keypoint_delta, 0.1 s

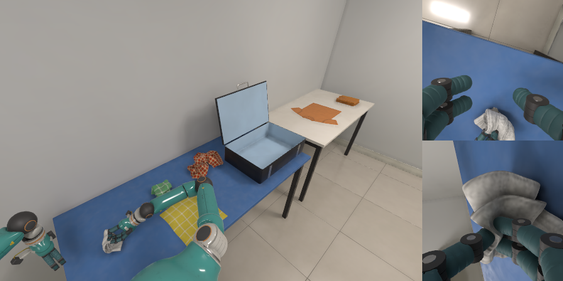R -507 952 555, -79 54 -29, 50 84 21, 0, tips 0 -6 144, 12 9 147, -12 8 147. L -611 808 390, 0 100 1, -81 0 58, 40, tips 0 29 146, 12 -28 146, -12 -28 146. Base. Camera 1011, -1 56 83, 100 1 0

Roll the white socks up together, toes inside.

R520512504491481497488483496t500529480i500473485m500472485 L500500500496500503503500498t500500500i500500500m500500500 B500500500
